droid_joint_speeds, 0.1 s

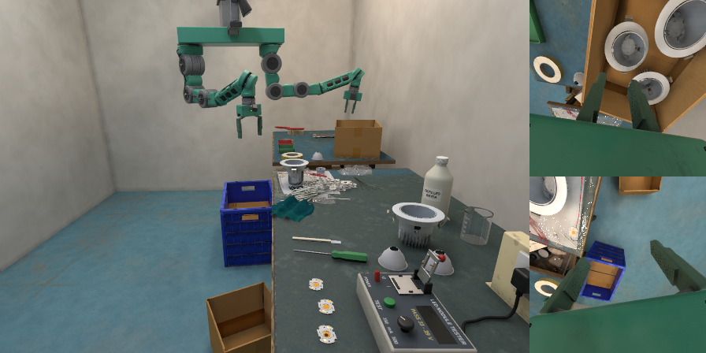R joints -27 0 70 39 127 139 -51, 476 5 244, 0 0 -100, 41 -91 0, 104. L joints 84 6 73 29 109 157 3, 44 750 267, -6 -15 -99, 40 90 -16, 36. Torso joints 361. Base. Camera 1862 -234 480, -93 20 -31, 22 97 -3

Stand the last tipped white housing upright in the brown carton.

[0.00, 0.04, -0.24, 0.18, 0.04, -0.05, 0.04, 0.00, -0.01, -0.48, 0.56, -0.11, 0.02, -0.02, 0.03, 0.31, 0.043, 0.000, 0.000, 0.00]
